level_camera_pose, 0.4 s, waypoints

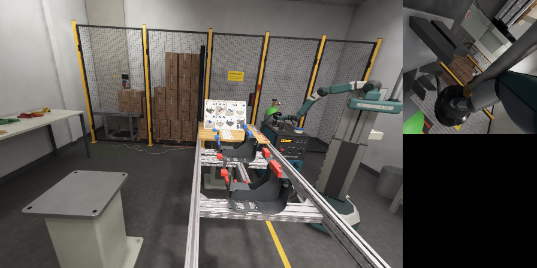R 1001 450 2038, 4 4 100, -99 15 4, 34, tips 36 19 125, 24 72 129, 3 65 128. Base. Camera 517, 2 34 94, 100 -5 0
R750612760504504600401515504034t500500500i500500500m500500500 B500500500

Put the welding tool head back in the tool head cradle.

R752619760506511599401511505019t482534492i496469491m502484494
